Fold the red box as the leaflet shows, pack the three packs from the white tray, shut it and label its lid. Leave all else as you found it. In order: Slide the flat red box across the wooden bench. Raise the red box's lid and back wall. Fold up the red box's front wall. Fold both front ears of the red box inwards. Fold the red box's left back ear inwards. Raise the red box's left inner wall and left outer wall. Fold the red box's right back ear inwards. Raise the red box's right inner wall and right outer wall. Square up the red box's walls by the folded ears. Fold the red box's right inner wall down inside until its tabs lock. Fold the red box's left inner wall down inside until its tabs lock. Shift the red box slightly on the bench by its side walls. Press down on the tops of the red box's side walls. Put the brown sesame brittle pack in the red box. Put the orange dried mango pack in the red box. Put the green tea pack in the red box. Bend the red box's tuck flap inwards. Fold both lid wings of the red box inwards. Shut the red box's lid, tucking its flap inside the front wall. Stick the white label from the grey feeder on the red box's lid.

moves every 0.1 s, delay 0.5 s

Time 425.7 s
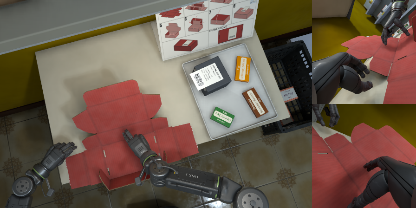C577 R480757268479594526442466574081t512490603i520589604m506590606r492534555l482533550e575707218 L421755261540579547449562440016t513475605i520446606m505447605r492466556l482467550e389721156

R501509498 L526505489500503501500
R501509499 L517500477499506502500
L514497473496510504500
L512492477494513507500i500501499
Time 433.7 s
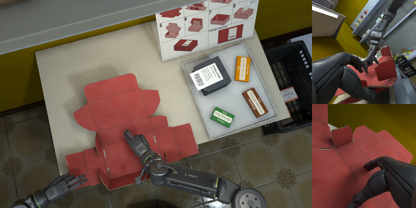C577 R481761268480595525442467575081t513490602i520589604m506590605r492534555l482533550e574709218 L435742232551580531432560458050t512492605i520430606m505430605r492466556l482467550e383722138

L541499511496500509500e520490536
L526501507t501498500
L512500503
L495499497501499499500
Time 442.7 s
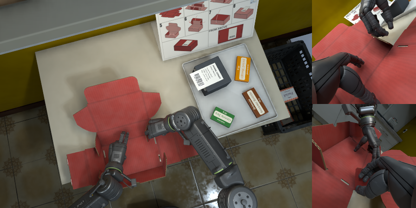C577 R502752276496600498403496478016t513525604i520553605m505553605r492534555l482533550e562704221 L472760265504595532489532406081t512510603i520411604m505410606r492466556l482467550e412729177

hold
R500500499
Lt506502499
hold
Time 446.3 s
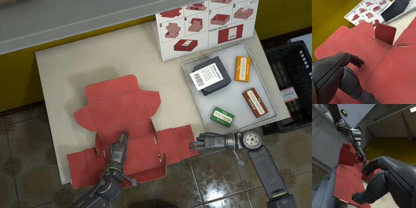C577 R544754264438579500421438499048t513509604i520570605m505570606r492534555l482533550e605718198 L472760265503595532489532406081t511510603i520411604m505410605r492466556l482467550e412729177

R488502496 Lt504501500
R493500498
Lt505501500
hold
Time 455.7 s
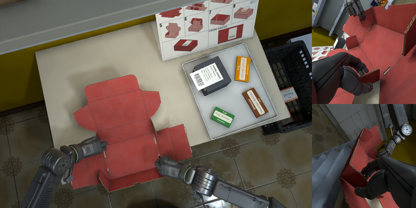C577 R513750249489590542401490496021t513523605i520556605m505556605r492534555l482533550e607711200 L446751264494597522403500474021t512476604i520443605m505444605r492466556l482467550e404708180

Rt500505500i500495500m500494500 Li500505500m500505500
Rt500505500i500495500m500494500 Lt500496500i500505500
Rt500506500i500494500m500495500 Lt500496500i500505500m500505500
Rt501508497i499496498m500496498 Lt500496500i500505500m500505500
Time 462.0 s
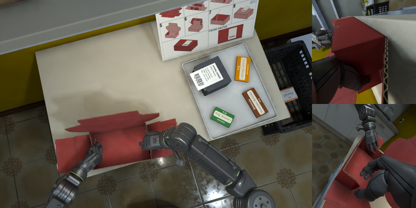C577 R503740265500600500400500497031t513518604i520561605m505561605r492533555l482532550e582703217 L442757266482550585402500479000t512465603i520456605m505456605r491464547l482465543e392723160

R548509516504512519500
R546510516504512519500
R544510516504511519500
R539509515504510517500
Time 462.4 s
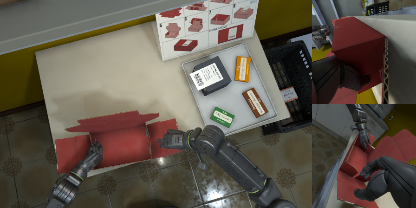C577 R521734266493600501401493510031t512518604i520561605m505561605r492533555l482532550e597703209 L442757266482550585402500479000t512465603i520456605m505456605r491464547l482465543e392723160

R527507510503507511500
hold
R505501501501502502500
hold
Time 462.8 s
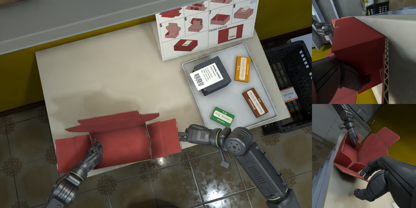C577 R536736272473596507407472523031t512518604i520561605m505561605r492533555l482532550e607708200 L442757266482550585402500479000t512465603i520456605m505456605r491464547l482465543e392723160

hold
hold
Rt500499501i500502501
Rt500493502i500509502m500505501r499500503l500500502
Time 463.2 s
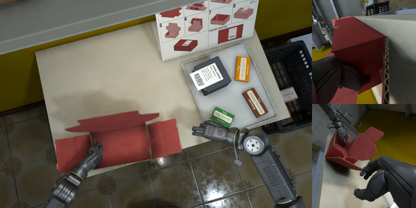C577 R544738275462592512413460528031t512518604i520561605m505561605r492533555l482532550e609711197 L442757266481550585402500479000t512465603i520456605m505456605r491464547l482465543e392723160

Rt500483501i499519501m500515501r499500522l501498513
Rt500476499i498521499m499521501r497525544l499510534
Rt500479497i498519497m498521499r497550543l494538539
Rm498516498r499551525l493556522
Rm499509499l493546503
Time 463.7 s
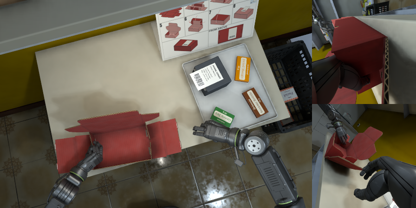C577 R544738275461591513413459529034t512516605i520564606m505562606r492533556l482532550e610711197 L442757266481550585402500479000t512465603i520456605m505456605r491464547l482465543e392723160

Rr501515498l499523494
Ri500501500r500508498l501507497
Rl501503499
R498500499500500501500t500510501i500490501m500495499r500495500l500498501
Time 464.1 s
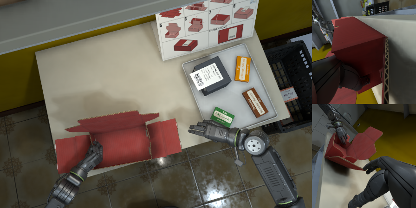C577 R544738275461591513413459529079t512493604i518586605m504583606r489564603l479552590e610711197 L442757266481550585402500479000t512465603i520456605m505456605r491464547l482465543e392723160

R495502499501501504500t500516502i500485502m500489500r500488500l500493504e500501500
R492504499502502507500t500516501i500486501m500488500r500488500l500490505
R490508499503502509500t500511500i500489500m500487500r500489500l500489503
R490514500504502511500t500504500i500497500m500489500r500495500
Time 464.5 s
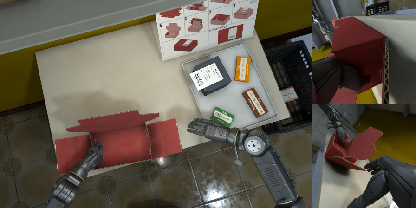C577 R544738275461591513413459529081t512490603i518590604m503590606r490589602l476588586e610711197 L442757266481550585402500479000t512465603i520456605m505456605r491464547l482465543e392723160

R491523500504502512500t500503500i500497500m500495500r500495500l500496501
R489528500504501512500t500503500i500501500m500501500r500496500l500499500
R484530500504499511500t501509500i500497500m500501500
R476525499504497511500t501500500i500498500m500498500
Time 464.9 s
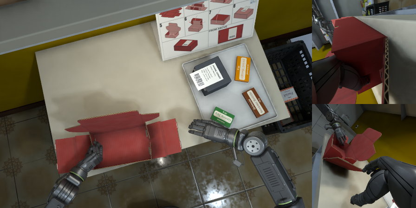C577 R542739275456589515416453529056t512506605i518573606m503577605r490576602l476577591e610712196 L442757266481550585402500479000t512465603i520456605m505456605r491464547l482465543e392723160

R471514498504495511500t500506500i500497500m500496500
R468502498504494510500t500496500i500500499m500497500
R469490498503492510500m500499500
R472483498503490509500i500501500
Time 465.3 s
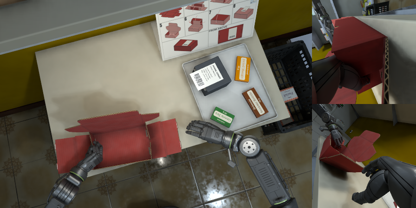C577 R538747276445581519424442527049t513511605i518571606m503573605r490570602l477572592e608720195 L442757266481550585402500479000t512465603i520456605m505456605r491464547l482465543e392723160

R475480497502489508500
R475481496502488506500
R474483495501487504500
R473484495500487502500
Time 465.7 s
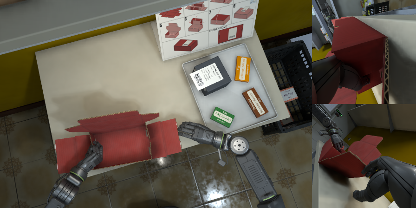C577 R528749275434573518430432520046t513511605i518569605m503569605r490570602l477572592e601727197 L442757266481550585402500479000t512465603i520456605m505456605r491464547l482465543e392723160

R473486495500488501500
R470488495500488500500
R465489494500488497500 Lm498517488
R459492493500487495500
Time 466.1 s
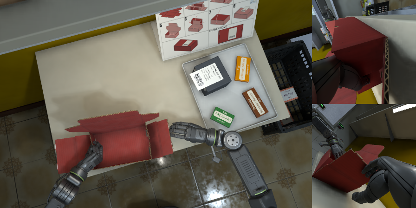C577 R520743274427568510433426510048t513509605i518570606m503569605r490570602l477572592e594728201 L442757266481550585402500479000t512465603i520456605m505456605r491464547l482465543e392723160

R457496492501487491500
R459503492501489488500
R466511494502493484500
R474516495502497482500
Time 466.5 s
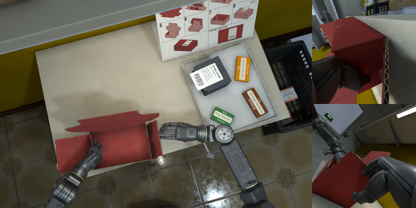C577 R512740272426567501433426502048t513509605i517570606m503569605r490570602l477572592e589727205 L442757266481550585402500479000t512465603i520456605m505456605r491464547l482465543e392723160

R483517496503499481500
R489515497503500481500
R493514498503500481500
R494512498503500481500e493483508
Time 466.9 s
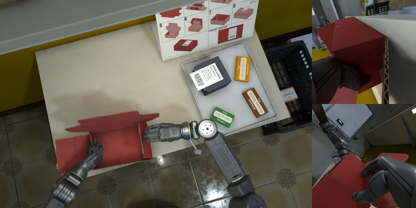C577 R497740270435576491425435491047t513509605i517569605m503569605r490570602l477572592e576723213 L442757266481550585402500479000t512465603i520456605m506456605r491464547l482465543e392723160

R495511499503500480500
R496510499503500480500
R496510499503500480500m501498500e489479509
R496512499503500479500
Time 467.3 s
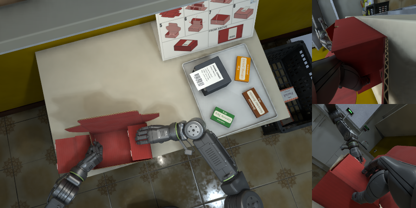C577 R493746269453588493413452488049t513509605i517570606m503571605r490570602l477572592e573720215 L442757266481550585402500479000t512465603i520456605m506456605r491464547l482465543e392723160

R496515498503500478500
R497518498503500479500m500499500
R498521499502500484500
R499522499501500489500
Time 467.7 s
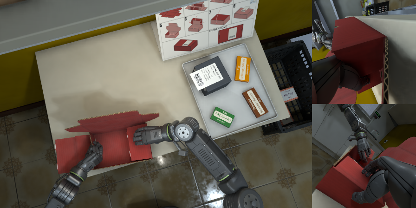C577 R492750269473596496405473487048t513509605i517570606m503570605r490570602l477572592e571714218 L442757266481550585402500479000t512465603i520456605m506456605r491464547l482465543e393723160

R501521500
R502517499
R502511500501500499500m499499501
hold
